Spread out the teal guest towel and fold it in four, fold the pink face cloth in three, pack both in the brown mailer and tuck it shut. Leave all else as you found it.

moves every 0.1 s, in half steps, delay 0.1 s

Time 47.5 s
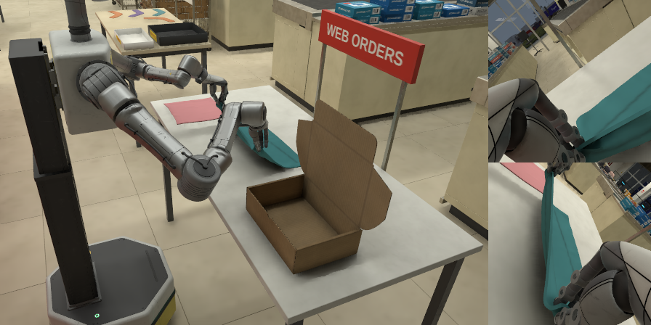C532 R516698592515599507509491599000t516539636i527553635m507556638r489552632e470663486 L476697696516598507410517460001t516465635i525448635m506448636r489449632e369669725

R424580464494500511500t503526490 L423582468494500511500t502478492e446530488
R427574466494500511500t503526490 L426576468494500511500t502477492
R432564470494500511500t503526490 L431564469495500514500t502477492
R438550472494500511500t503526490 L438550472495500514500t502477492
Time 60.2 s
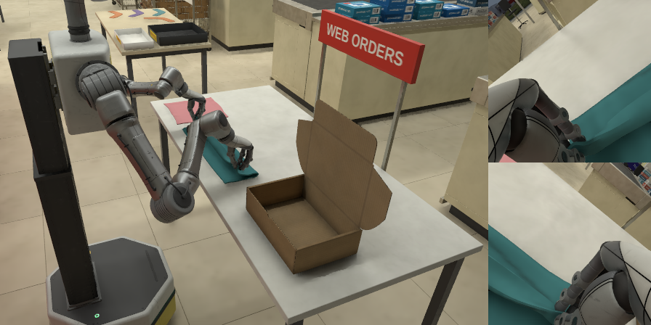C532 R500713585500600500590500544000t516535634i524550634m506552636r489551632e449690494 L450713686500600500410500456001t516464635i527448635m506447637r489448631e351686713

R474540488t502520493 L474538488t503477492e470512487
R483528492t502520493 L482528491t503477492e480508490
R491514495t501517494i498493497m500496497r500502500 L489514494t502479493i496508497m500506496r500498500
R494506498t500507497i501505500m501507499r499511501 Lt501491497i498497500m500494499r500490501
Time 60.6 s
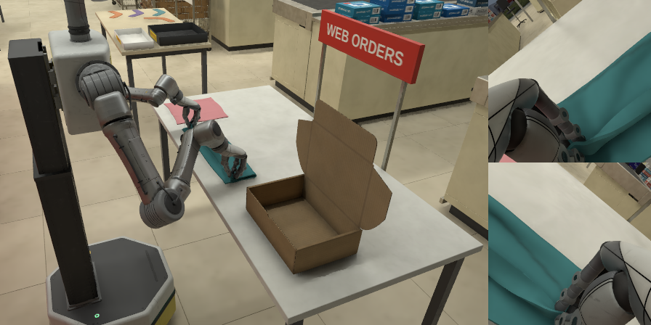C532 R496719584500600500590500545000t516535634i524550634m506552636r489552632e444692492 L447719684500600500410500456001t516464635i527447635m507447637r489448631e346688711

Rt499495500i501518502m500516500r500517500 Lt499505499i498483501m500482499r500478502
Rt498490500i501521501m500519500r500518500 Lt498510499i500479500m500477501r500483500
Rt498488501i500522500m499518500r500511499 Lt498512500i500479499m500484499r500492499
Ri500511500m500510500r500509500 Lt499507500i499489499r500494499
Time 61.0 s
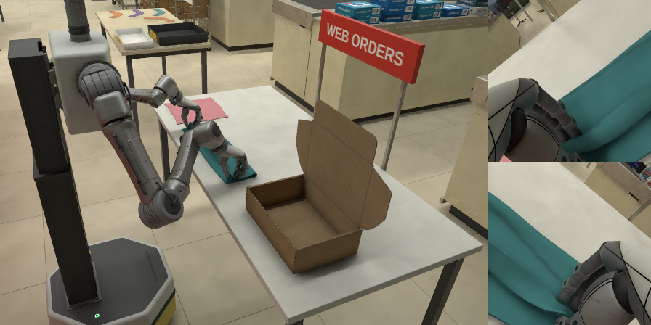C532 R496720584500600500590500545028t515527634i525572635m506572635r489571632e444692492 L447719684500600500410500456030t515473634i526427636m507425636r489429632e346688711

R498498499t500498500i500504500r500505500 Li499497500m500499499
hold
Rt500501500 Li500501500m500501500
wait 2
R488496493 L486496495
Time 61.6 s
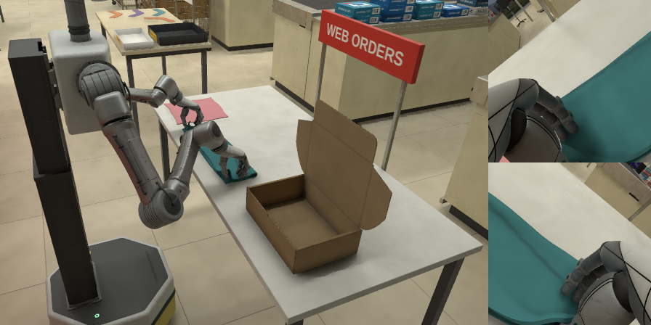C532 R496720584500600500590500545034t514525634i525576636m506576635r489576632e444692492 L447719684500600500410500456034t514475634i525424636m507424635r489424632e346688711

R476488489 L476490489
R474464488 L474466488
R479442494500496500500t500498500i500502500m500502500r500503500 L482442494
R484442518500482500500t499494500i500506500m500506500r500506500 L495434514
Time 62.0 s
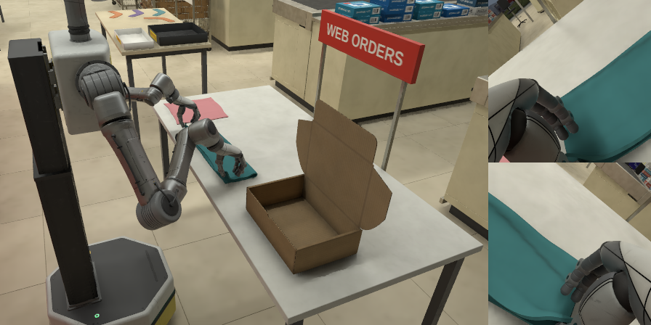C532 R492713582500600500589500545035t514525634i525576636m506577635r489577632e444691490 L442713682500600500410500456034t514475634i525424636m507424635r489424632e344687711

R484454543500464500500t499491500i500509500m500509500r500509500 L505442536
R483472571500446500500t498490500i500510500m500510500r500510500 L510456559
R479488585500432500500t498489500i500510500m500510500r500511500 L512468573e492452542
R478496594500426500500t498490500i500510500m500510500r500510500 L513472581
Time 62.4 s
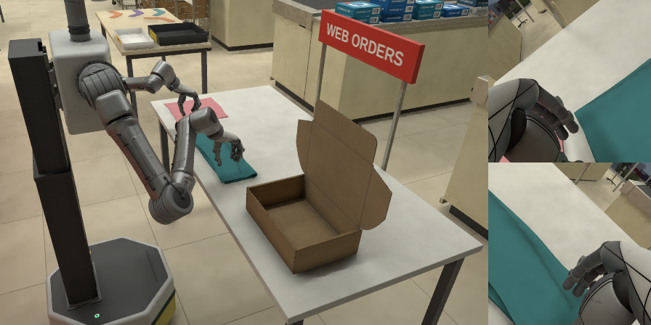C532 R488707594500600500568500573058t513514634i525588636m506588635r489589632e455687494 L444704693499600500410500456034t514475634i525424636m507424635r489424632e345679719

R476498596502424501500 L515472582
R476498596502424501500m500503500 L515474582
R476498596503424502500 L514474579
R478496597503424502500 L514474579
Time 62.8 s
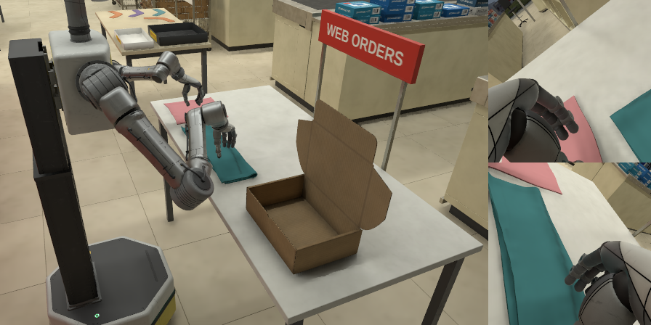C532 R484707614501600499521501598071t511507634i525595636m506595635r489595632e470679506 L447699710499600500410499456034t514475634i525424636m507424635r489424632e343670725

R478496597503424502500 L513474581
R477496591502426501500 L513474578
R478498584503432500500 L513476571
R484498563504450501500 L510480553
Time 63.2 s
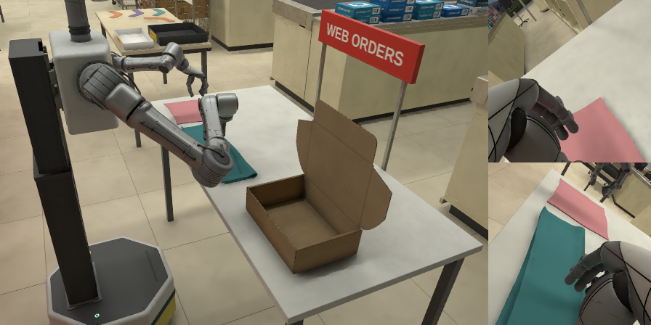C532 R479707633501600499470501595071t511507634i525595636m506595635r489595632e482670524 L451694726499600500410499456034t514475634i525424636m507424635r489424632e342662730

R490496543503468502500 L505486532
R494496518502484501500 L500492513
hold
hold
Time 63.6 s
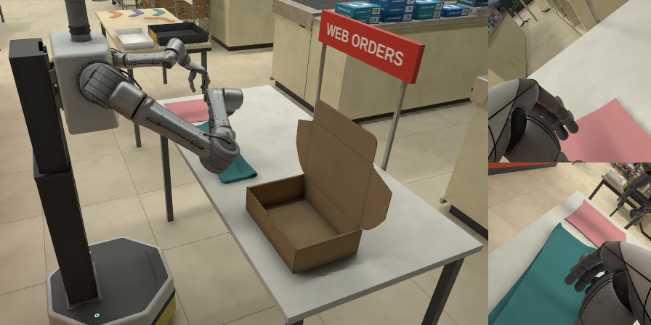C532 R478707639500600500455500589071t511507634i525595636m506595635r489595632e485667531 L451693731500600500410500456034t514475634i525424636m507424635r489424632e342660731

hold
L500498497
hold
R501498498
L501498496
hold
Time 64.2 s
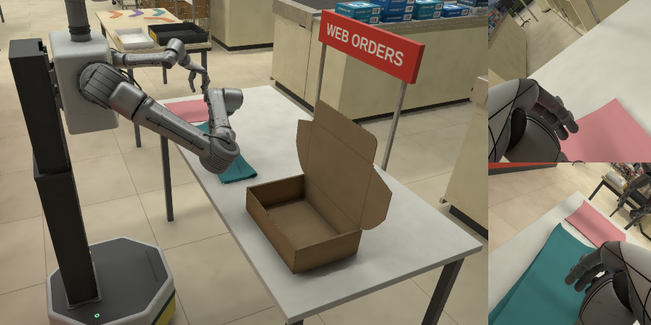C532 R478707639500600500455500590071t511507634i525595636m506595635r489595632e485667531 L451693731500600500410500456034t514475634i525424636m507424635r489424632e342661730

R500500497
hold
hold
R495516496
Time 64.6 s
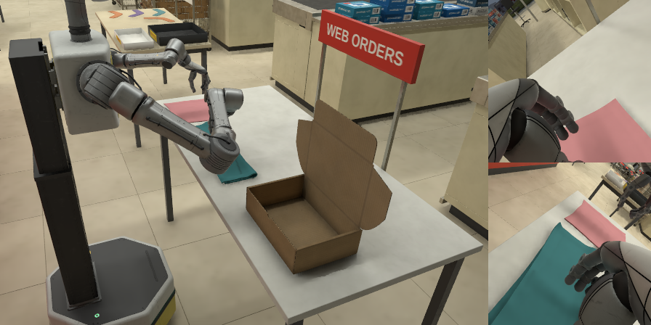C532 R478707639500600500455500590071t511507634i525595636m506595635r489595632e485667531 L452693731500600500410500456034t514475634i525424636m507424635r489424632e342661730

R494538495
R492560494500502500500
R491566493
R494550495
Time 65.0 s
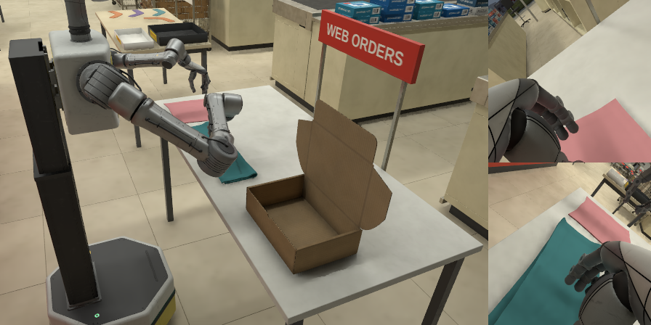C532 R477716638500600500456500590071t511507634i525595636m506595635r489595632e481672530 L452693731500600500410500456034t514475634i525424636m507424635r489424632e342661730

R495530496
R498512499
hold
Rt501504500i500497500m500497500r500497500
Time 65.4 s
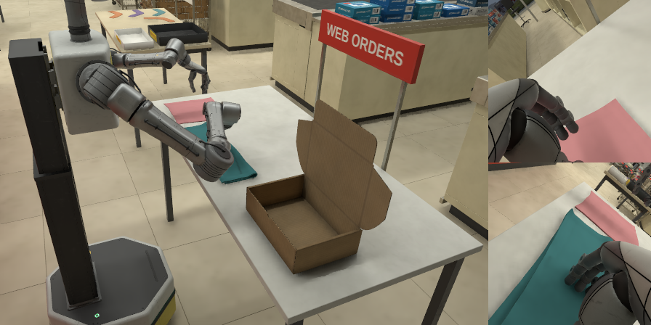C532 R476721638500600501456500590071t511507634i525594636m506594635r489595632e480674530 L451693731500600500410500456034t514475634i525424636m507424635r489424632e342661730

Rt501505500i500495500m500495500r500496500
Rr500495500
Rt501506500i500495500m500495500r500495500
R499506494i500495500m500495500r500495500
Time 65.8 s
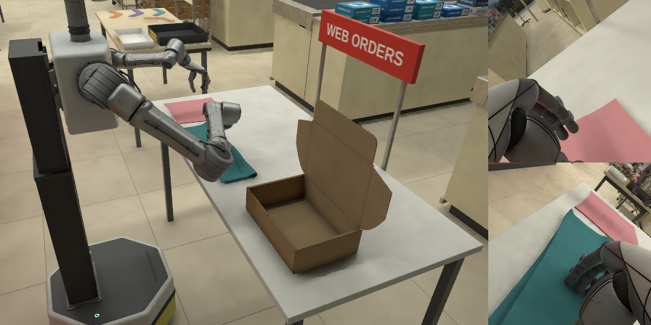C532 R476721639500600501456499590066t512509634i525591635m506590635r489590632e480674530 L451693731500600500410500456034t514475634i525424636m507424635r489424632e342661730

Ri500495500r500495500
Rt501505500i500495500m500496500r500495500
Rt501506500i500495500m500496500r500495500
Ri500495500m500496500r500495500
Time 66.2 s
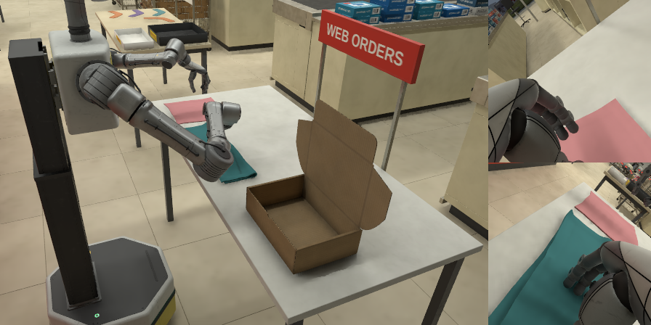C532 R476721639500600501456499590059t512511634i525588635m507587635r489584632e480674530 L452693731500600500410500456034t514475634i525424636m507424635r489424632e342661730

Rt501505500i500495500m500496500r500494500
Rt501505501i500495500m500496501r500494500
Ri500495500m500496501r500494500
Rt501505500i500495500m500496500r500494500
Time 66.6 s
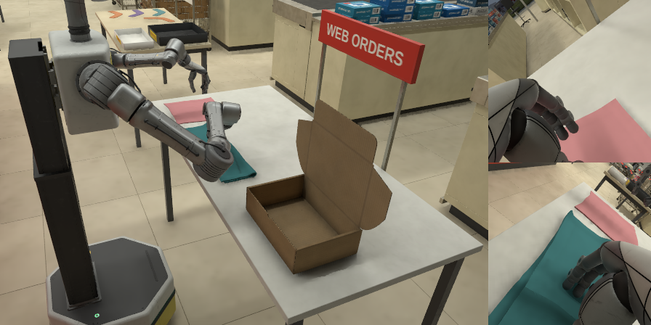C532 R476721639500600501456499590054t512514634i525584635m506583635r489577632e480674530 L451693731500600500410500456034t514475634i525424636m507424635r489424632e342661730

Rt501505500i499495500m500495500r500494500
Rt501506500i499495500m500495500r500494499
Rt501506500i500495500m500496500r500494499
Rt501506500i500495500m500495500r500494500
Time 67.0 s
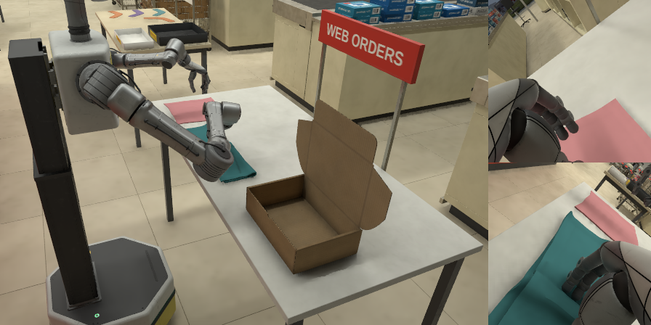C532 R476721639500600501456500590046t513516634i525579636m506578635r489570631e480674530 L451693731500600500410500456034t514475634i525424636m507424635r489424632e342661730

Rt501507500i500495500r500495500
Rt501507500i500494500m500496501r500495500
Rt501507500i500494500m500496501r500494500
Rt501508499i500494499m500495500
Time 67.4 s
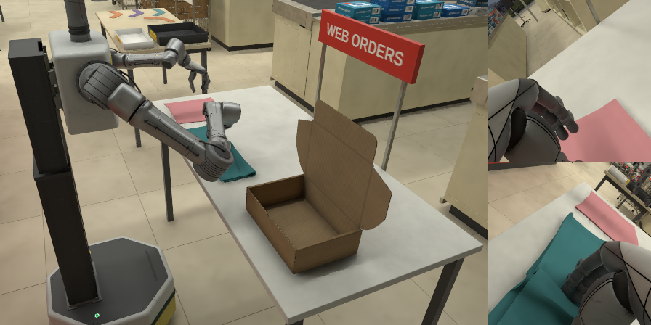C532 R476721639500600500456500590037t513520635i525574636m506573635r489564632e480674530 L451693731500600500410500456034t514475634i525424636m507424635r489424632e342661730

Rt501508500i500494500m500495500r500494500
Rt501508500i500494500m500495500r500494499
Rt501507500i500495500m500495500r500494499
Rt501508499i500494499m500495500r500494500
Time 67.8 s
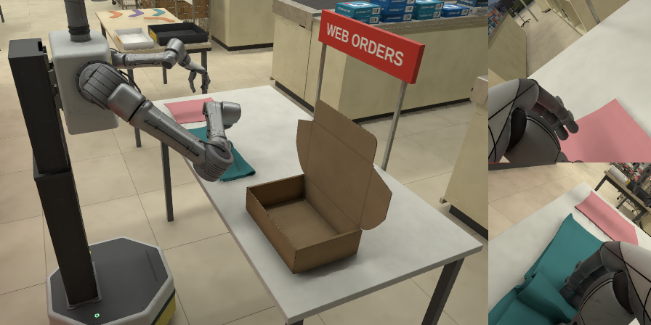C532 R476721639500600500456500590026t514525635i525568636m506567635r489557631e480674530 L451693731500600500410500456034t514475634i525424636m507424635r489424632e342661730

Rt502509499i500494499m500495500r500495500
Rt501504499i500495500m500495500r500495500
Ri500496500m500495500
Ri500495500m500495500
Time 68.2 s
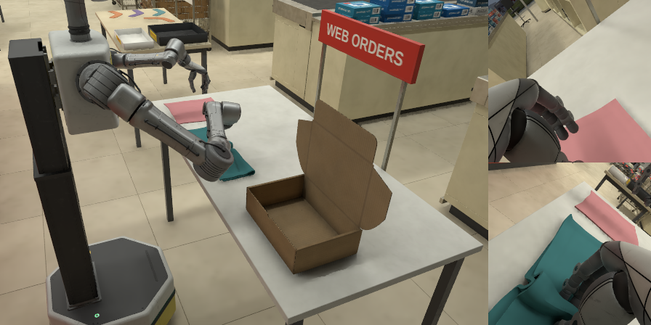C532 R476721639500600500456500590019t515527635i525563636m506562635r489553632e480674530 L451693731500600500410500456034t514475634i525424636m507424635r489424632e342661730

Ri500494500m500495500
Ri499494500m500494500
Ri499493500m500494500
Ri499493499m500499499
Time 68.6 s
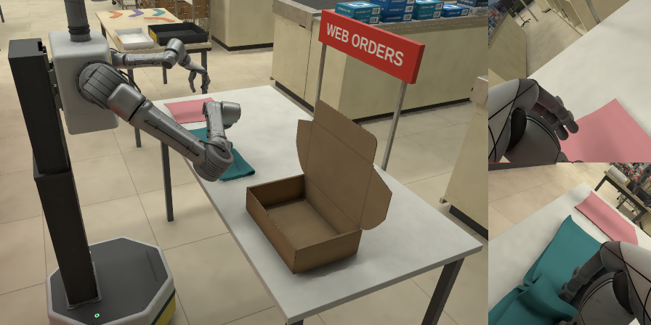C532 R476721639500600501456500590016t514526635i525558636m507558636r489552632e480674530 L451693731500600500410500456034t514475634i525424636m507424635r489424632e342661730

Rt501506500i500495499m500498499
Rt502514498i499494498m500495498
Rt502522495i498490496m500493498
Rt503528492i497487494m499490496
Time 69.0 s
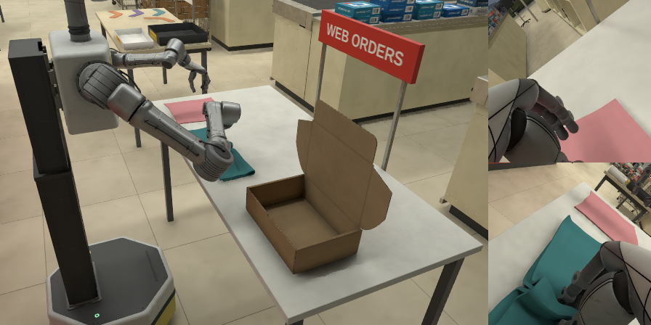C532 R476721639500600500456500590010t515528635i525554636m507556636r489552632e480674530 L451693731500600500410500456034t514475634i525424636m507424635r489424632e342661730

Rt503527492
Rt503525492
Rt503525492i496489495
Rt503525492
Rt503525492i496488495
Rt503525492m500491496
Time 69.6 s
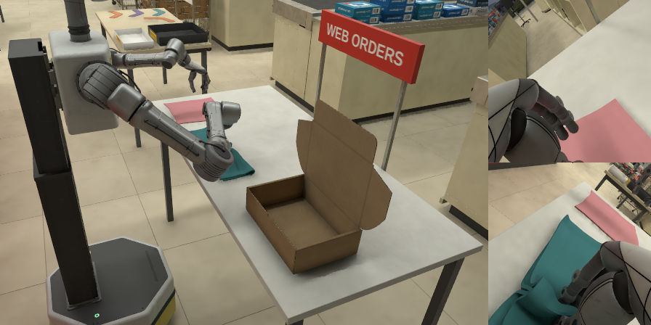C532 R476721638501600500456500590007t515531634i524553635m506555635r489552632e480674530 L451693731500600500410500456034t514475634i525424636m507424635r489424632e342661730

R500502497t503525492
R498492499t503526492
R496472502t503526492i498487494
R495448506t503526492
R493430512t503526492m498491496
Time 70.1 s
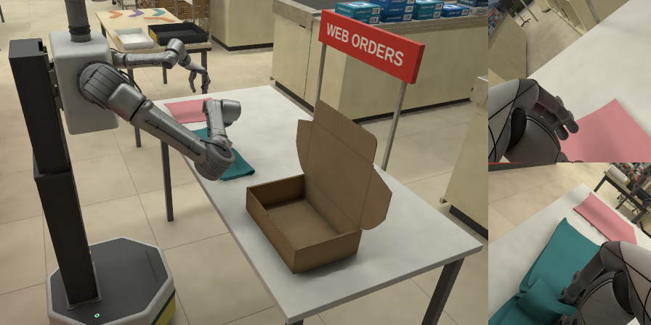C532 R476716639500600500456500590006t515531634i526552635m507555636r489552632e482672531 L452693731500600500410500456034t514475634i525424636m507424635r489424632e342661730

R488420521t503526492i496488495
R481412534t503526492
R476408544t503526492m500491496
R472408552t503527492m500490496
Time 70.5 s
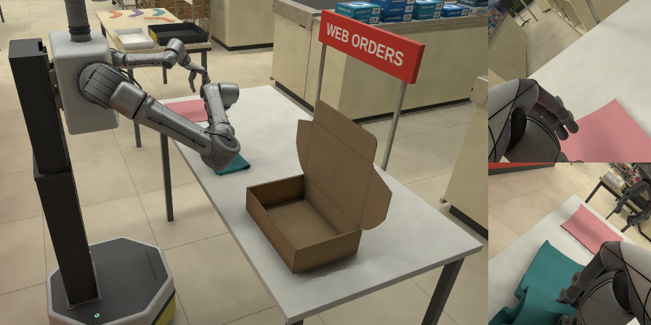C532 R473699646500600500456500590006t515531635i526551635m506554636r489552632e486665539 L452693731500600500410500456034t514475634i525424636m507424635r489424632e342661730

R471406556t503527492i496488495
R470406558t503528491
R469406559t503528491
R467410563t503529491
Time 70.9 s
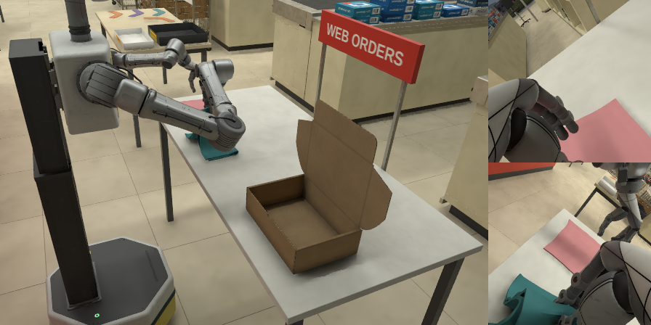C532 R467680659500600500456500590005t515530635i527550634m507554637r489552632e490655554 L452693731500600500410500456034t514475634i525424636m507424635r489424632e342661730

R463418570t503529491
R461426573t503529491i494490496
R460434575t503529491
R467448565t503529491
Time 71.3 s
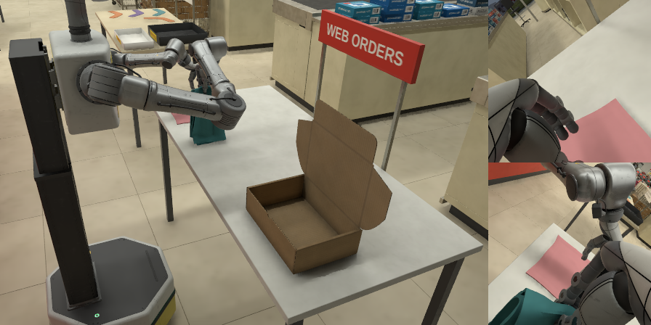C532 R459665674500600499456501590005t515531635i524552635m507554637r489552632e489644572 L452693731500600500410500456034t514475634i525424636m507424635r489424632e342661730

R476464547t503528491i498487494
R487478523t503528491
R494490505t503528491
Rt503528491i494490496
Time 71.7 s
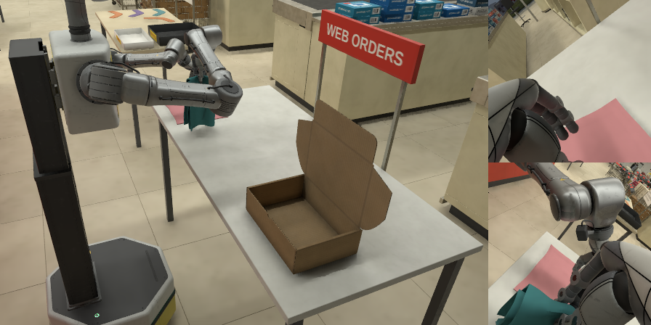C532 R456660681500600500456500590004t515531635i528550634m507554637r489552632e487640579 L452693731500600500410500456034t514475634i525424636m507424635r489424632e342661730

Rt503528491
Rt503528491
Rt503528491i496487495
Rt503527491
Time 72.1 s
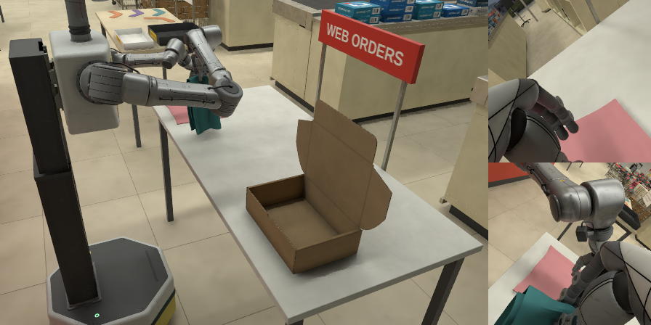C532 R456660681500600500456500590005t515532635i525552635m507554637r489552632e487640579 L452693731500600500410500456034t514475634i525424636m507424635r489424632e342661730

Rt503527491
R502500494t503528491
R507506485504500501500t503528491
R512518469508500503500t503528491
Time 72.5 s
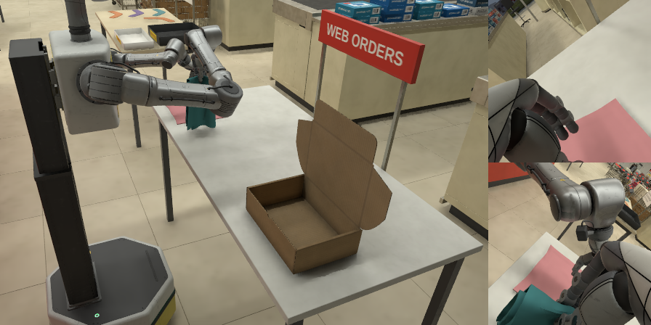C532 R456660680500600501456499590004t515532635i525551635m507554637r489552632e487641578 L452693731500600500410500456034t514475634i525424636m507424635r489424632e342661730

R522534449511500506500t503528491
R530546432512500507500t503528491
R535554423515500507500t503528491
R537560420515500507500t503528491
